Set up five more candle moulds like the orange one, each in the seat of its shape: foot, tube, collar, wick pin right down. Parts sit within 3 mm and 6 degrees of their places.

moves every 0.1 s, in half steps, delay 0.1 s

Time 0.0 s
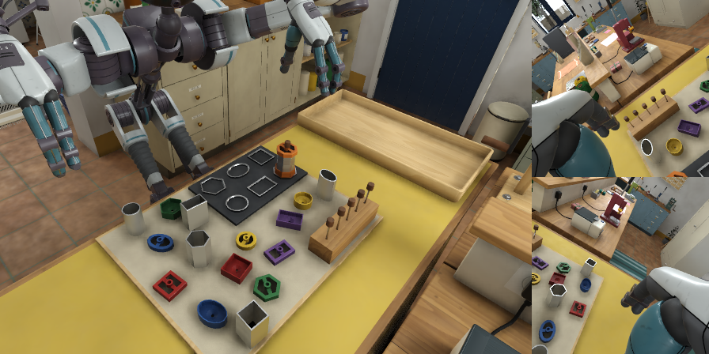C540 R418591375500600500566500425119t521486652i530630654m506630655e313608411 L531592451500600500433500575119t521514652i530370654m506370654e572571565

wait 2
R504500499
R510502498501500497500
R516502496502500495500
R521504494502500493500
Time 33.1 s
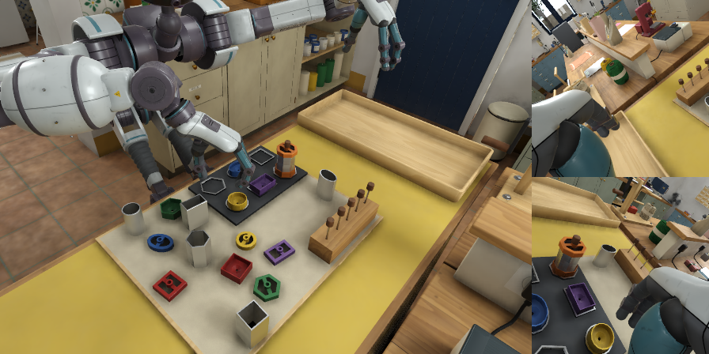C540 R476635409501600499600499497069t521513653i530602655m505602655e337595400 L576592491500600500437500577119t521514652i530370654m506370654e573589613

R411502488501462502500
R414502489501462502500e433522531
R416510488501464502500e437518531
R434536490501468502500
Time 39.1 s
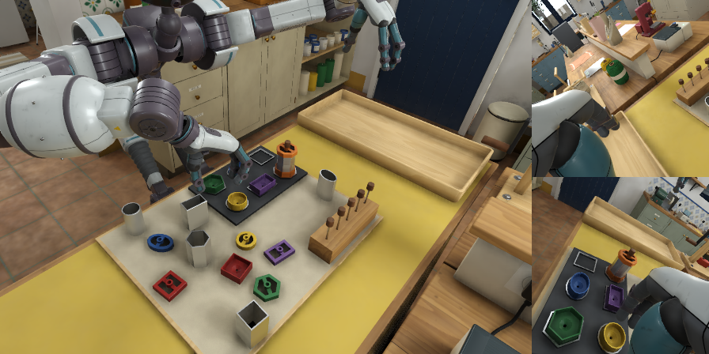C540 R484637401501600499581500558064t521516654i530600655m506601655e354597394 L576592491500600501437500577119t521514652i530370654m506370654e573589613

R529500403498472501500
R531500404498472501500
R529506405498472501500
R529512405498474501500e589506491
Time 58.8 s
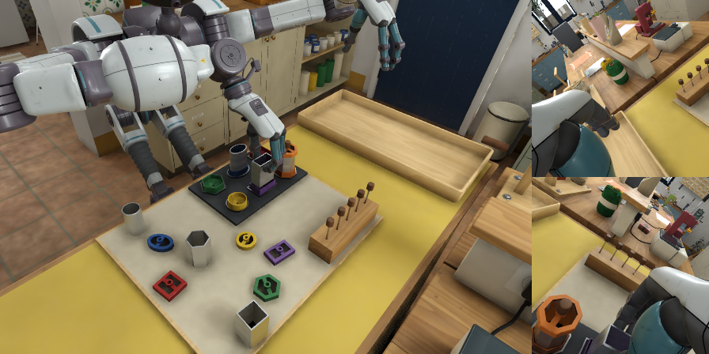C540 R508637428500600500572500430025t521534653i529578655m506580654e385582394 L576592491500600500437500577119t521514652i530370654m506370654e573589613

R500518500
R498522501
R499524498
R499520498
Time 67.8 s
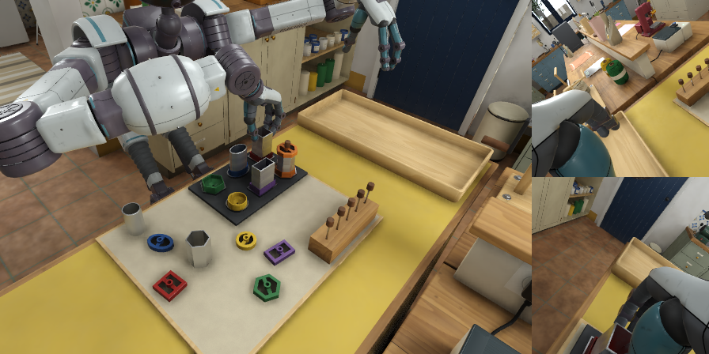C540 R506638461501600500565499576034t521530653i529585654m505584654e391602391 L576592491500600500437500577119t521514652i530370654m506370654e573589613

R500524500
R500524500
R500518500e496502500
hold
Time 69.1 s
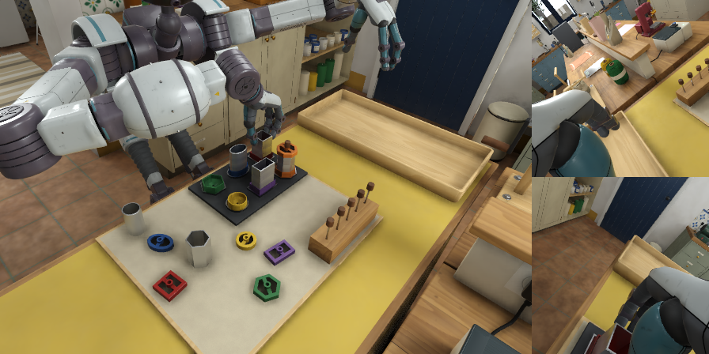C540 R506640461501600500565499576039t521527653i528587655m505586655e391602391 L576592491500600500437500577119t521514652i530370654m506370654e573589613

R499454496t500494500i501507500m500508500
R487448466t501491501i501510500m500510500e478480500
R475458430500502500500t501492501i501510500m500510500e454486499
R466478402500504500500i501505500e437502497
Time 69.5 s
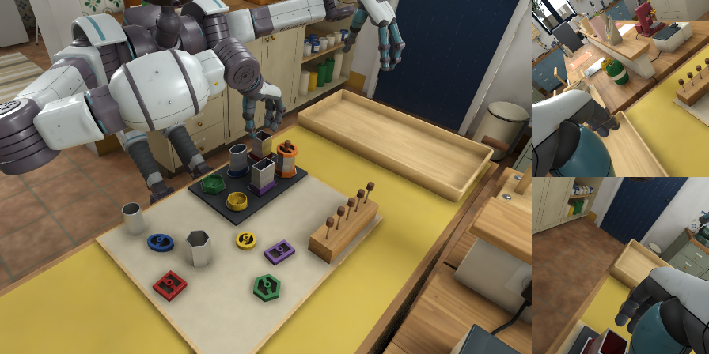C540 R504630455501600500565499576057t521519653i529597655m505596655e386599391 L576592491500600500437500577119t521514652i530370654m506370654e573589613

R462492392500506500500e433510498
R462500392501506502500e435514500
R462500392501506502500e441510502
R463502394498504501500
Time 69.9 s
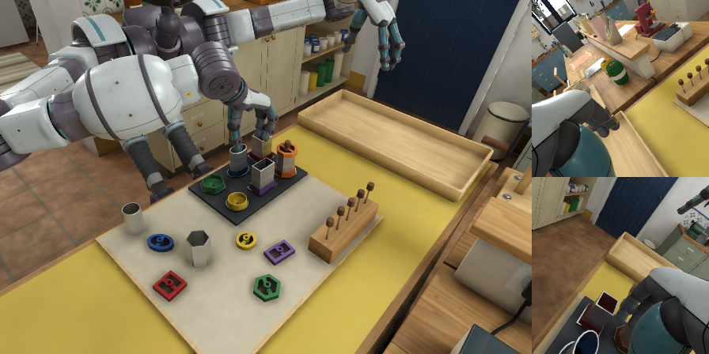C540 R496629432501600501568498573061t521517653i530598655m505599655e373601391 L576592491500600500437500577119t521514652i530370654m506370654e573589613

R462500392498504501500
R462500392498506501500e457510504
R462500392498506501500e461504505
R463498394498506501500e467502504
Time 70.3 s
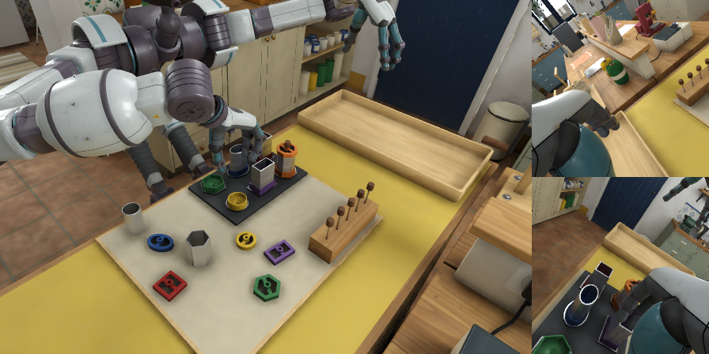C540 R489629412502600500571499571062t521517653i530598655m505599655e363604392 L576592491500600500437500577119t521514652i530370654m506370654e573589613

R462500392499506503500e474504504
R462500392499506503500e480502504
R462502392498506501500e488498503
R464510396498506501500e490504502
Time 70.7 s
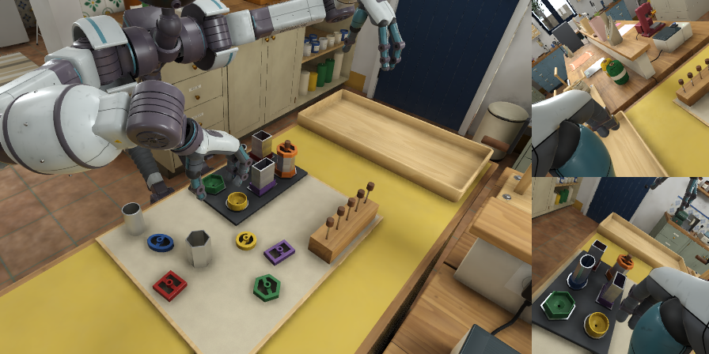C540 R480629387501600501574499568062t522517653i530598655m505599655e359604392 L576592491500600500437500577119t521514652i530370654m506370654e573589613

R466522404e494506500
R477542430498504501500
R488548459498504501500
R496534484
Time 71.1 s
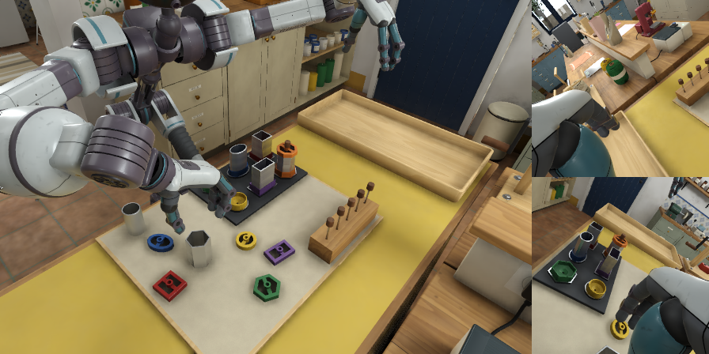C540 R475635372501600500576499565062t521517653i530598655m505599655e357607393 L576592491500600500437500577119t521514652i530370654m506370654e574589613

hold
hold
R501500502498500501500
hold
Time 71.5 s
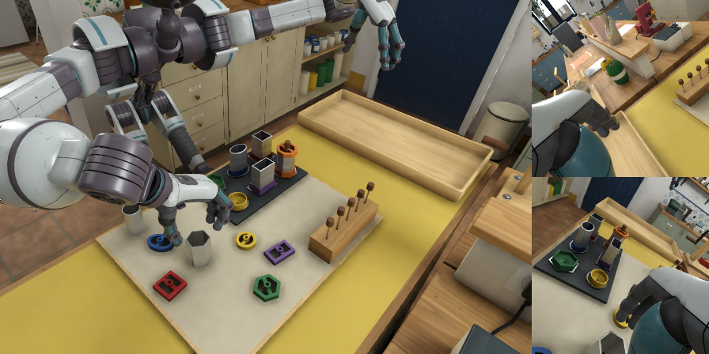C540 R474638371501600500576499565062t522517653i530598655m505599655e357608393 L576591491500600500437500577119t521514652i530370654m506370654e573589613

R500504500t500504500i500498500m501498500
R503516501t500507500i500495500m501494500
R503532501
R503538501t500505500i500495500m500494500
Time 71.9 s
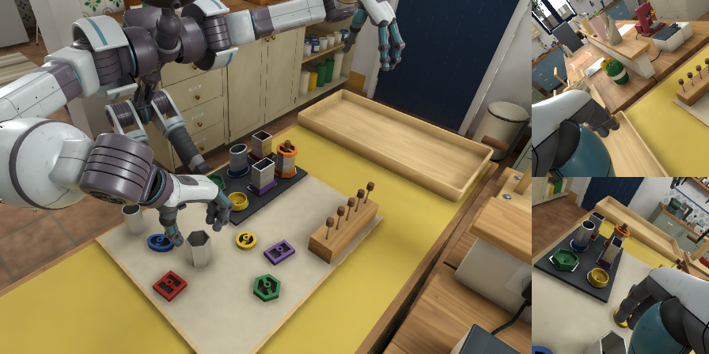C540 R475641371501600499576500565052t522522654i530594655m506594655e357609393 L576591491500600500437500577119t521514652i530370654m506370654e573589613

R500532500t500504500i500495500m500494500
R500516500t500504500i500495500m500494500
Rt500504500i500495500m500494500
Rt499500500i500495500m500499500
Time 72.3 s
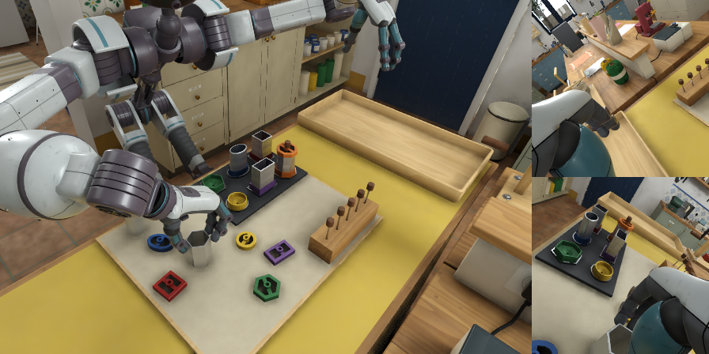C540 R475645371501600499576500565043t522526654i530589655m506589655e356611393 L576592491500600500437500577119t521514652i530370654m506370654e574589613

Rt500507499i500496499m500498499
Rt501521495i500488497m500493497
R501496502t503535490i499481494m500489496
R500474506500502500500t504537488i499478494m500487496e498484501
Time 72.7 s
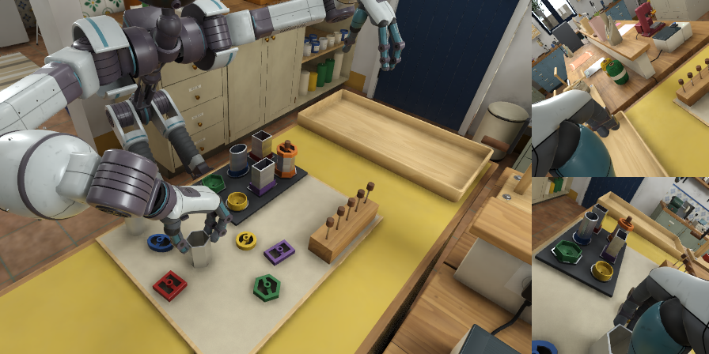C540 R475645371501600499576500565040t521527653i530587654m506587654e356611393 L576592491500600500437500577119t521514652i530370654m506370654e573589613

R499450520500506500500t504537488i499476493m500486496e494474502
R500440549500514500500e481474505
R501446579500518500500e467478509
R501466601500520500500
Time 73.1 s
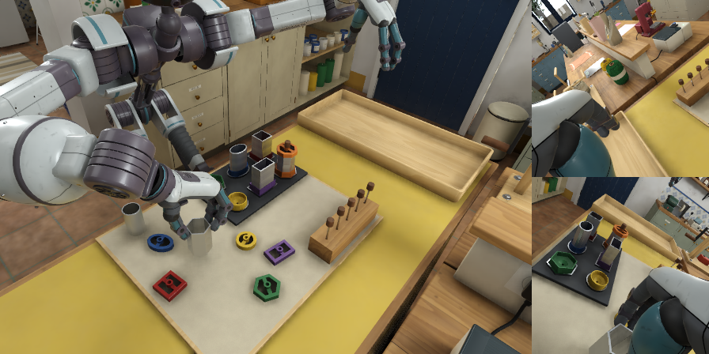C540 R475636378500600499580500560038t522528653i529587654m505587655e352606394 L576591491500600500437500577119t521514652i530370654m506370654e573589613

R499482608500520500500
R501496611502520499500
R501500611502522499500e468490511
R501500611502522499500e469488510
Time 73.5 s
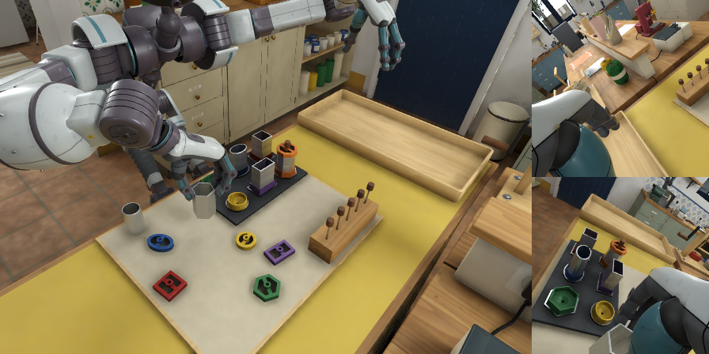C540 R475633403500600499589501545038t522528653i529587654m505587655e345604396 L576592491500600500437500577119t521514652i530370654m506370654e573589613

R500498610502520499500e481486507
R502500598502518499500
R501504579502514499500
R501508551502510499500
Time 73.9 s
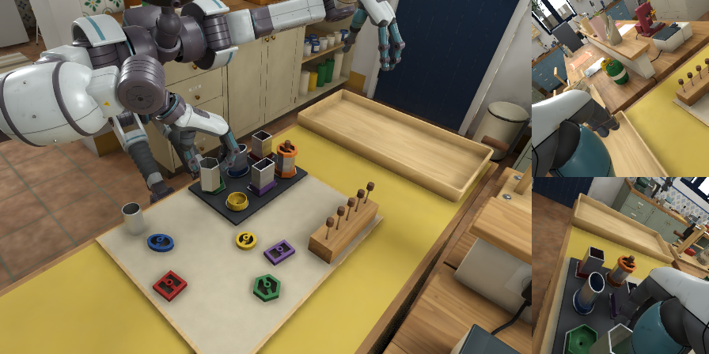C540 R475633422500600499594501534038t522528653i529587654m505587655e342602397 L576592491500600500437500577119t521514652i530370654m506370654e573589613

R499512524502506499500
hold
hold
R500500500
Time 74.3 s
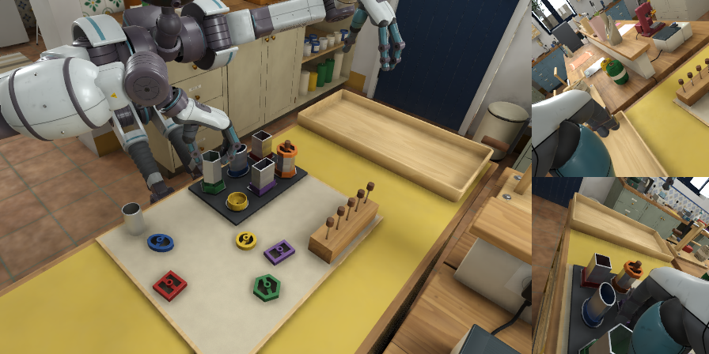C540 R475634427500600500595500531038t522528653i529587654m505587655e342602397 L576592491500600500437500577119t521514652i530370654m506370654e573589613

hold
hold
R500506500499494498500
R501514502499490498500
R500518500
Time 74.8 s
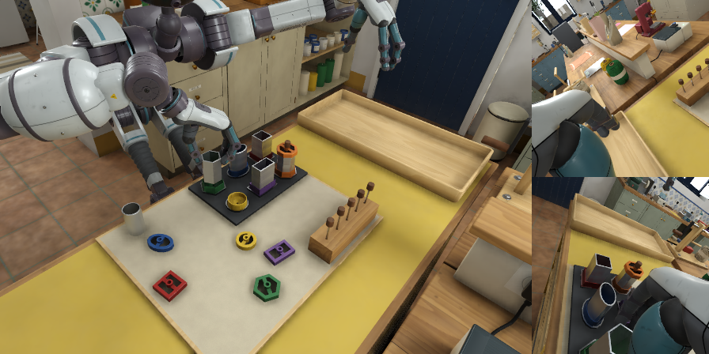C540 R475635427501600499594499533038t522528653i529587654m505587655e342603397 L576592491500600500437500577119t521514652i530370654m506370654e573589613

R502516499
R500516500t502536488
R501518502
R500522500
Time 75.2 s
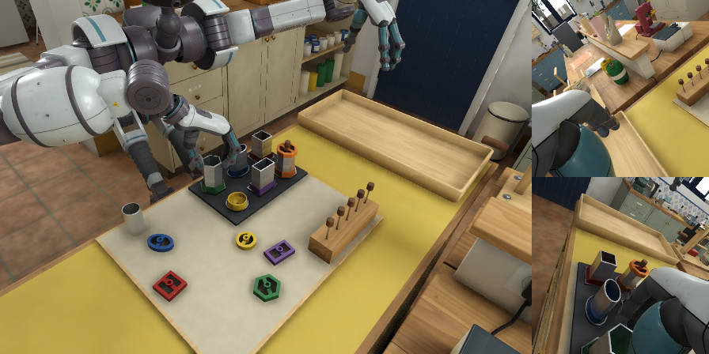C540 R475639427501600499594499535038t521528653i529587654m505587655e341605397 L576591491500600500437500577119t521514652i530370654m506370654e573589613

R500524500
R499518498
R500514500
hold
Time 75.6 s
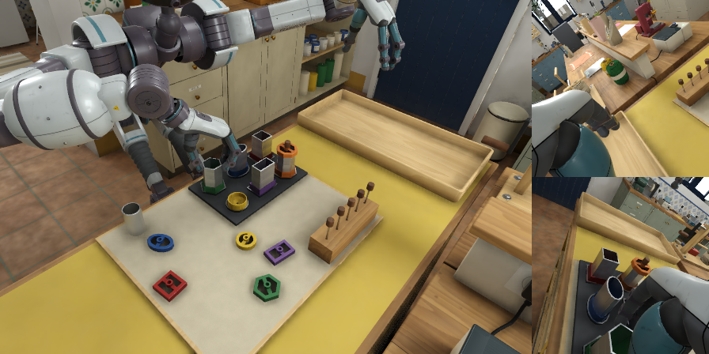C540 R475640427501600499594499535038t521528653i529587654m505587655e341605397 L576591491500600500437500577119t521514652i530370654m506370654e573589613

hold
R499510498t502528493i500482496m501489497
R499506498t501510498i500494499m500496499
R500502500t500499500i500501500m499500500e498492501
R500500500m500501500
R500498500t500499500
R499494498i500501500m500501500
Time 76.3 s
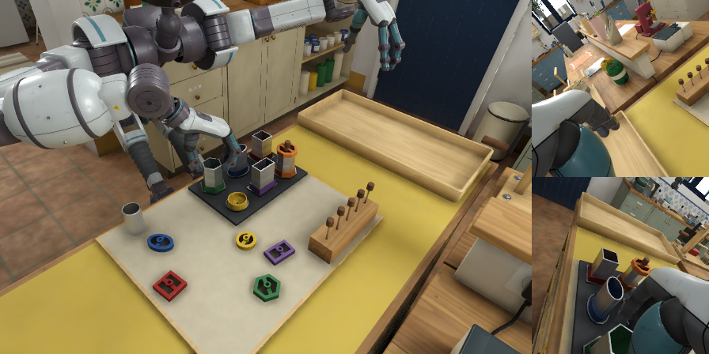C540 R475640427501600499594499535043t521526653i529589654m505589655e341604397 L576592491500600500437500577119t521514652i530370654m506370654e573589613

R500474500t500498500i500503500m500503500
R497452497t500494500i500507500m500507500
R476448477500502500500t500493500i500508500
R450458455500506500500t500496500i501504500
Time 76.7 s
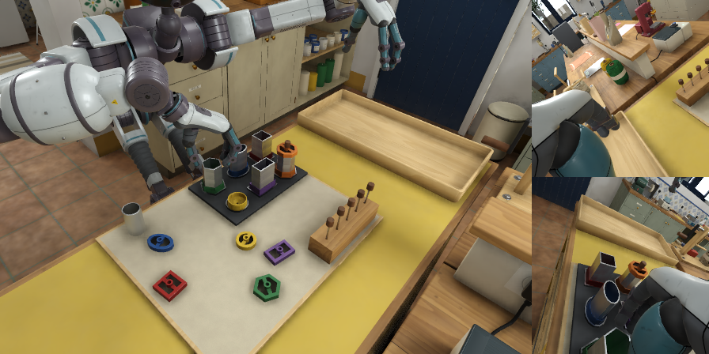C540 R474632426501600499594499535054t521521653i529596655m505595655e340602398 L576592491500600500437500577119t521514652i530370654m506370654e573589613

R430478437500508500500e426500529
R422492432500510500500t501500500e420506536
R421498430500510500500e420510538
R423500429501510502500e431510538
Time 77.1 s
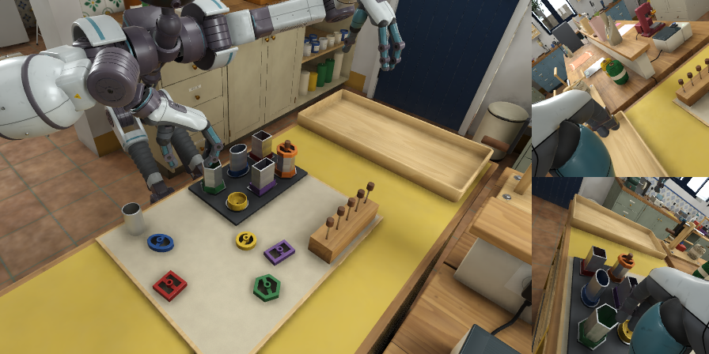C540 R458629412502600499596499528057t521519653i530597655m505596655e324604405 L575591491500600500437500577119t521514652i530370654m506370654e573589613

R423500429499510503500
R423502429499510503500
R424514431501510502500
R430524435500510500500
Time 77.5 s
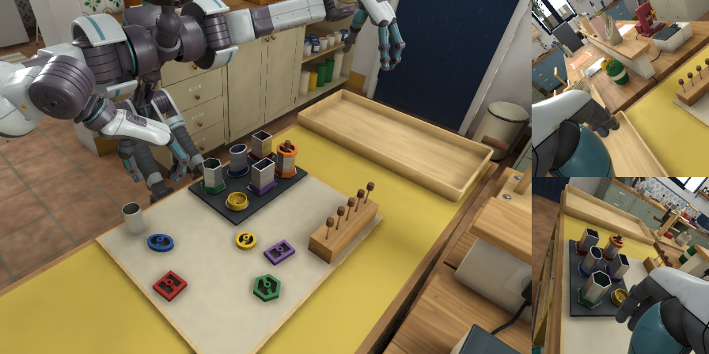C540 R442630397501600499598499521057t521519653i530597655m505596655e311606412 L576592491500600500437500577119t521514652i530370654m506370654e573589613

R450538455500510500500
R473544476499508503500
R491532493
hold
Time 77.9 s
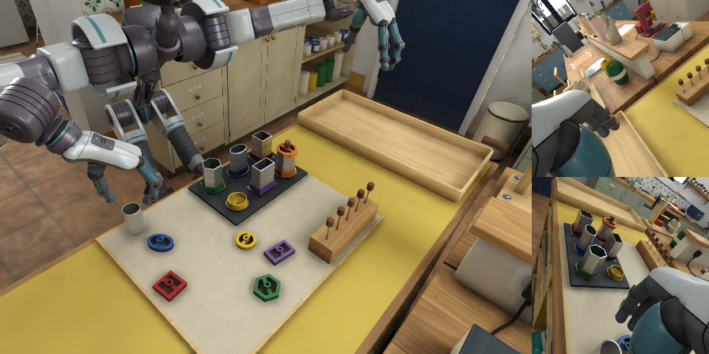C540 R435637391500600500599500516057t521519653i530597655m505596655e305608417 L575591491500600500437500577119t521514652i530370654m506370654e573589613

R502500499
hold
hold
hold
R500516500t500504500i500497500m501496499
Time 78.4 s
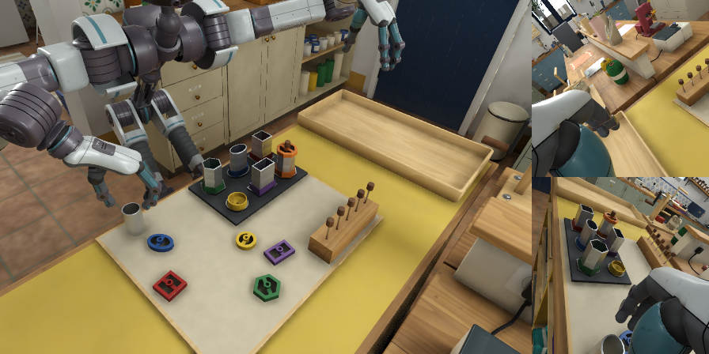C540 R435638391500600499599500516057t521519653i530597655m505596655e305608417 L576591491500600500437500577119t521514652i530370654m506370654e573589613

R502532499t500505500i500495500m501494499
R500538500i500495500m500495500
R500530500t500504500i500495500m500496500
R500518500t500504500i500495500m500496500
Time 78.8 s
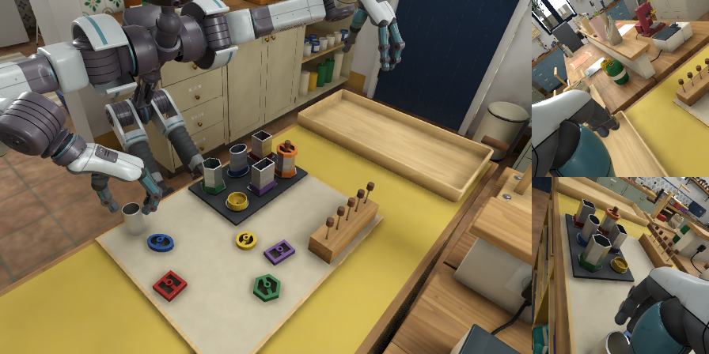C540 R435644391500600499599500516046t522524653i530591655m506590654e304609418 L576592491500600500437500577119t521514652i530370654m506370654e573589613

Ri500495500m500495500
Rt500504500i500495500m500495500
Rt500504500i500495500m500495500
Rt500504500i500495500m500495500
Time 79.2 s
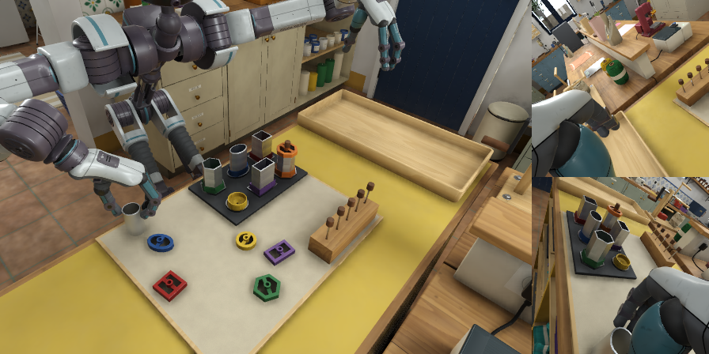C540 R435645391500600499599500516037t522528653i530585655m506585654e304609418 L576592491500600500437500577119t521514652i530370654m506370654e573589613

Rt500499500i500499500m500495500
Rt500507499i500496499m500499499
R500496500t501522495i500487497m500495498
R505476502t503535489i499479493m500491496
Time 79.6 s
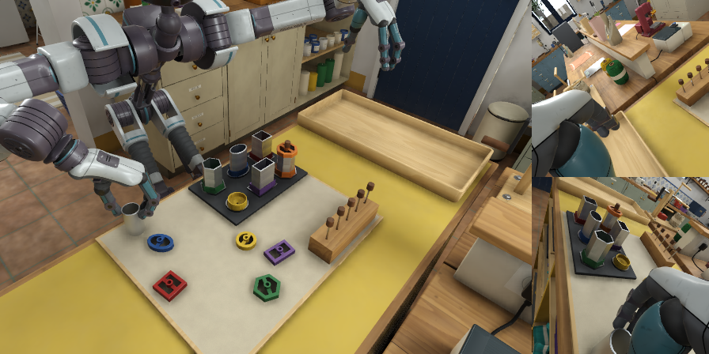C540 R435645391500600499599500516034t522529653i530583655m506582654e304609418 L576592491500600500437500577119t521514652i530370654m506370654e573589613

R515454505t503536488i499477492m501489496
R540444514500502500500t504536487i499475491m501487495
R565448524500504500500t504536488e553482460
R584464529500504500500e563478454
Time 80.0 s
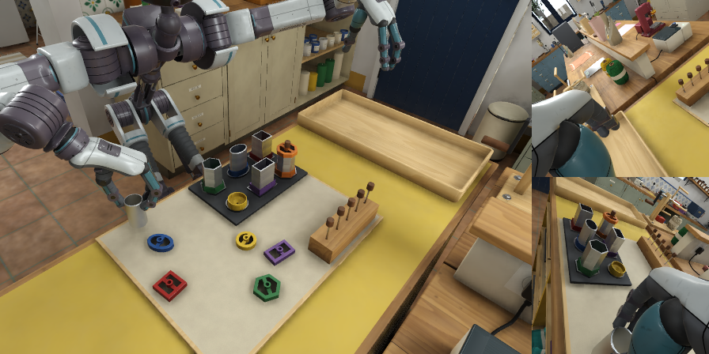C540 R443635393500600499599500515031t522532653i530583655m506582654e311607413 L575591491500600501437500577119t521514652i530370654m506370654e573588613

R594480532500506500500
R596494536500506500500
R596496536499506498500
R595500534499504498500
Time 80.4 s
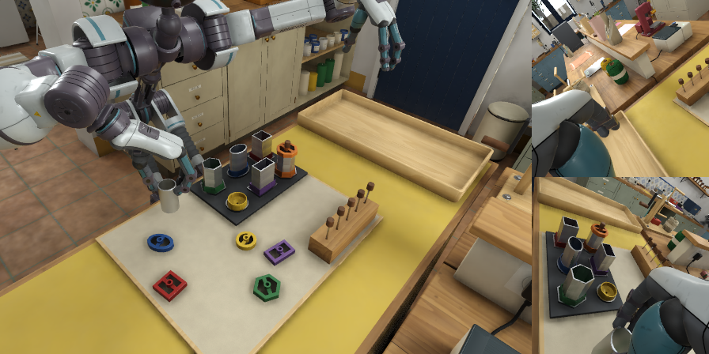C540 R460632400499600499599501511031t522531653i530583654m506582654e327604403 L576592491500600501437500577119t521514652i530370654m506370654e573589613

R596500536499504498500e580486464
R596502536499506498500e586480468
R593500534499506498500
R583502530499504498500
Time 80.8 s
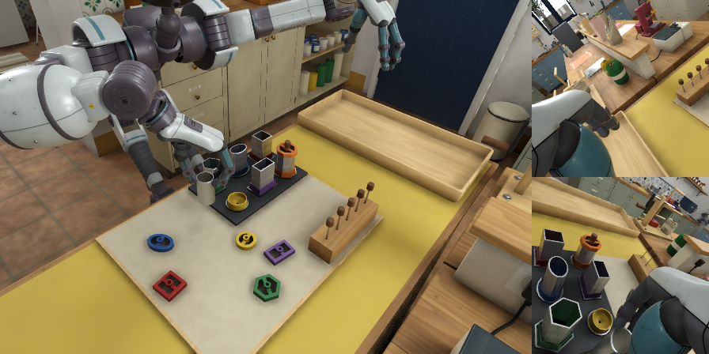C540 R482632408500600499600500507031t522531653i530583654m506582654e345601396 L576592491500600501437500577119t521514652i530370654m506370654e573589613

R570504524499504498500
R543508516
R520512507
R505508502
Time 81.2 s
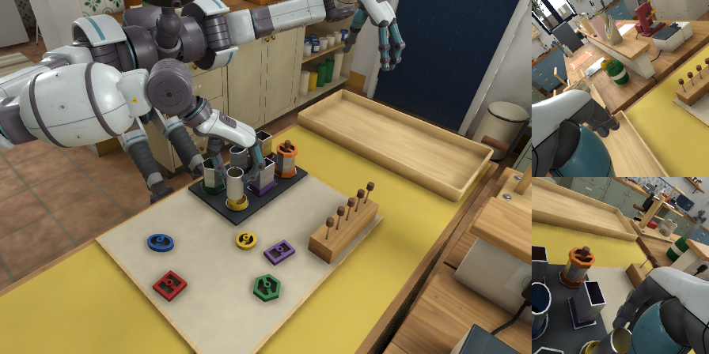C540 R492634411500600499600500505031t522531653i530583654m506582654e355601393 L576592491500600501437500577119t521514652i530370654m506370654e573589613

hold
hold
hold
R498508501502500499500
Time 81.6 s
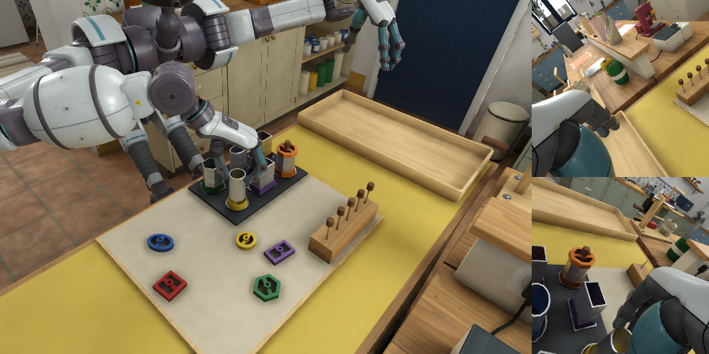C540 R493634411501600499600500505031t522531653i530583654m506582654e355601393 L576591491500600500437500577119t521514652i530370654m506370654e573589613

R496514501504500499500
R498516501
R500514500
R500516500e498502501
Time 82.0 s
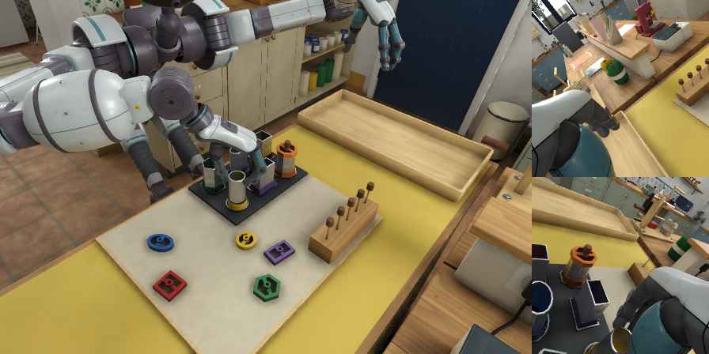C540 R492637412501600501600499505031t522531653i530583654m506582654e354603393 L576591491500600500437500577119t521514652i530370654m506370654e573589613

R500520500e498502501
R500524500e498502501
R499526498
R499520498
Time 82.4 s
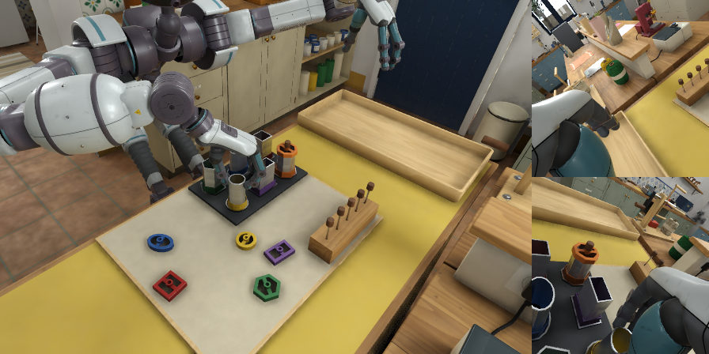C540 R492640412501600500600499505031t522531653i530582654m506582654e354603393 L575591491500600500437500577119t521514652i530370654m506370654e573589613

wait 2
R499510498t503528492i499481494m501490497
R499506498t501510498i500494498m500497499
R500502500t500499500i500501500m500501500
R500500500
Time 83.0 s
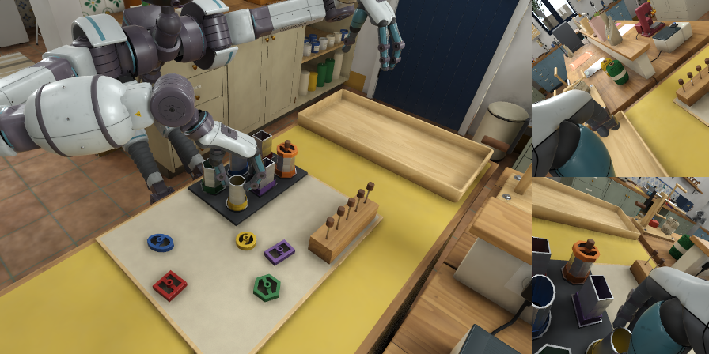C540 R492640412501600500600499505033t522530653i530584654m505583654e354603393 L576592491500600500437500577119t521514652i530370654m506370654e573589613

hold
R499494498t500500499i500501500m500501500
R499474498t500498500i500502500m500503500
R500450496t500494500i500507500m500507500
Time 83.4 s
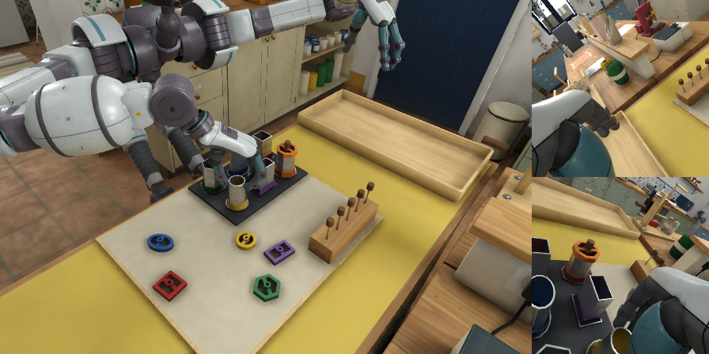C540 R492638412501600501600499505037t521528653i530586655m505585654e354602393 L576592491500600500437500577119t521514652i530370654m506370654e573589613

R506434478t500492500i500509500m500509500
R511434461t500495500i500506500m500506500e519474499 Le500502500
R508458467t500499500
hold
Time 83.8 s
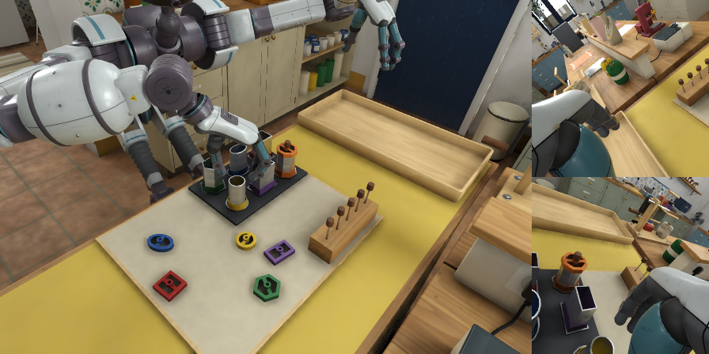C540 R494626406501600501600499505051t521522653i530593655m505593654e357598393 L576592491500600500437500577119t521514652i530370654m506370654e573589613

hold
hold
R500500500
Rt500496501i499505501m500495498
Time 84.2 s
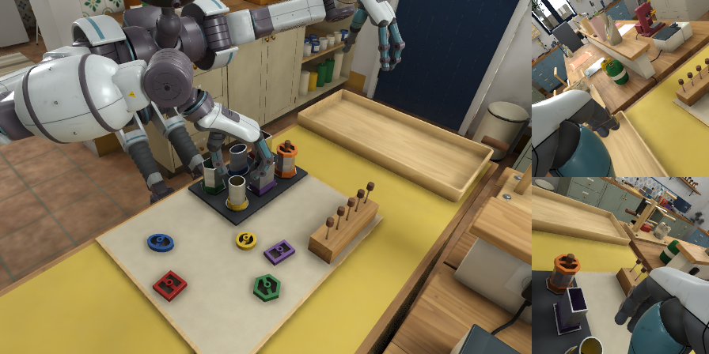C540 R494626406501600500600499505050t521523653i530593655m505593654e357598393 L576591491500600500437500577119t521514652i530370654m506370654e573589613

Rt500485502i497517502m501479485
R500500500t500473501i494527501m502464462
Rt500470498i493525498m502470450
Rt500479497i494518496m502485458
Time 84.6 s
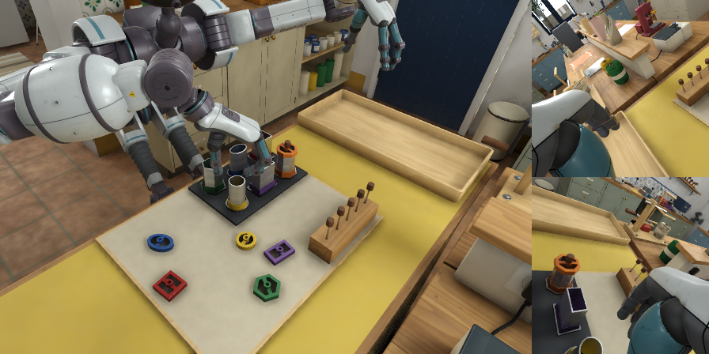C540 R494626406501600500600499505068t521501655i526617657m507562626e357598393 L576592491500600500437500577119t521514652i530370654m506370654e573589613

Ri497509497m501497482
Rm501499492
Rm500500496
hold
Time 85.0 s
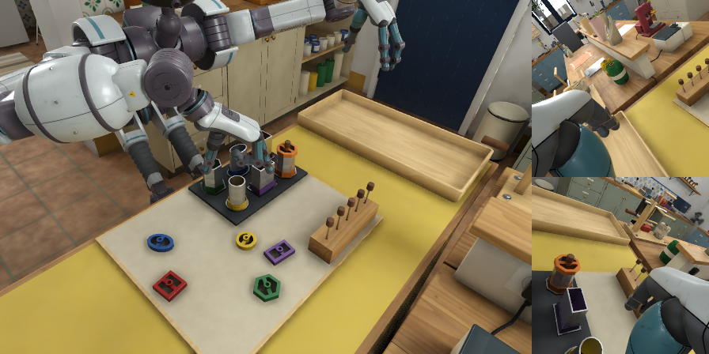C540 R494626406501600500600499505085t521487652i521629653m509554596e357598393 L576592491500600500437500577119t521514652i530370654m506370654e573589613

R500500496500498500500t500506501i500497501
R503500486500496500500t500510501i500494502
R507500474500496500500t500512501i500491502
R507500469500494500500t500511500i500490501
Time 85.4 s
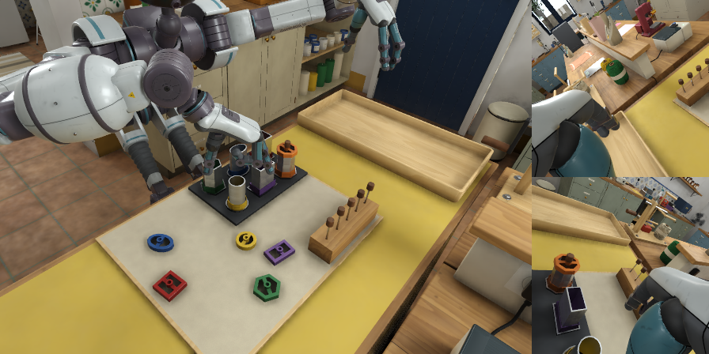C540 R494626403501600500600499507072t522496653i521623655m508555593e358599393 L576591491500600500437500577119t521514652i530370654m506370654e573589613

R508502467500494500500t500511500i500490500
R511504461499492498500t500511500i500490500
R512506454499492498500t500509499i500490500
R513508450499492498500t501510493i500490498e512504497
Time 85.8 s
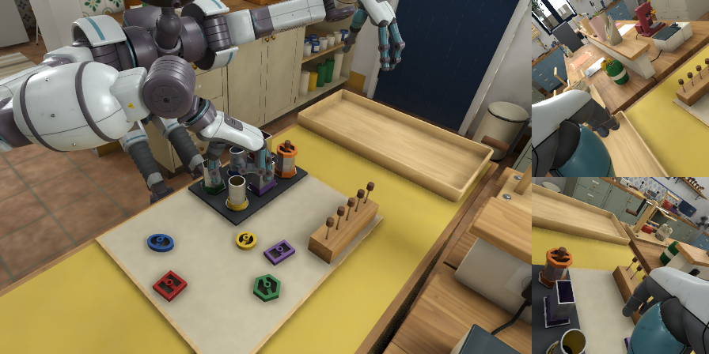C540 R497626395502600500599498513052t522510653i522610655m508555593e360601392 L576591491500600500437500577119t521514652i530370654m506370654e573589613

R511514453500492500500t500505496i500490492
R508526465500492500500t500503494i500496496
R507540474499490498500t499499500i500497493
R506546476499490498500t500502495
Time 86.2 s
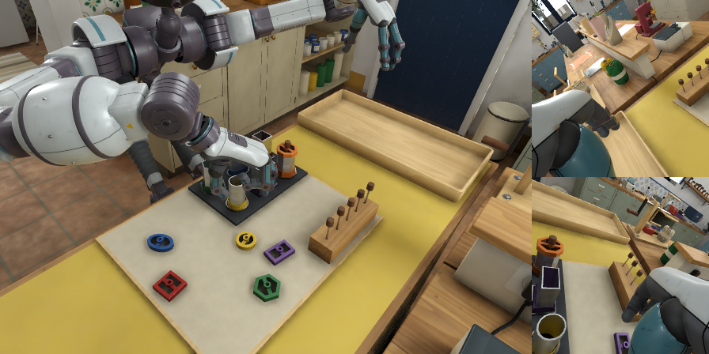C540 R498630388502600501598498518041t522516647i522601649m508555593e363603392 L576592491500600500437500577119t521514652i530370654m506370654e573589613

R504546477499492498500t500504498i500497500m500500499
R504548483497492499500t499502497i500501500m500499500
R503552490497492499500t500500498i500500498e502518499
R502552495500492500500e500516500
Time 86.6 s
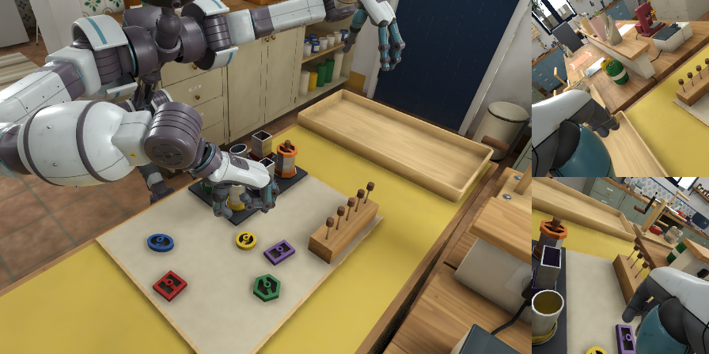C540 R499640383503600500597497525037t521519644i522599647m508554593e364608391 L576592491500600500437500577119t521514652i530370654m506370654e573589613

R500548496500492500500e500518500
R500540496499492498500m500501500e502518499
R501532497499494498500
R499530498500496500500
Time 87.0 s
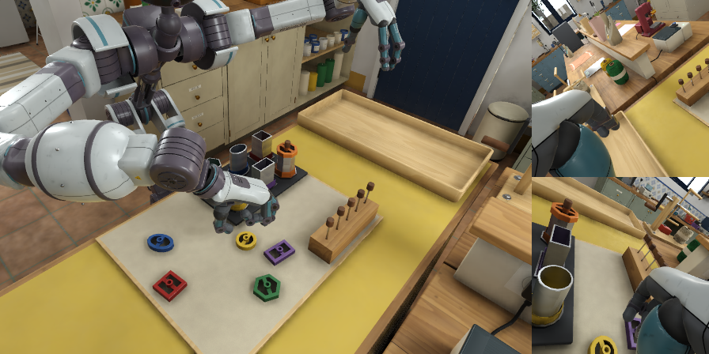C540 R500651382504600500595496531038t522518643i522599644m508554593e364612391 L576592491500600500437500577119t521514652i530370654m506370654e573589613

R500524500500496500500
R500514500
hold
hold
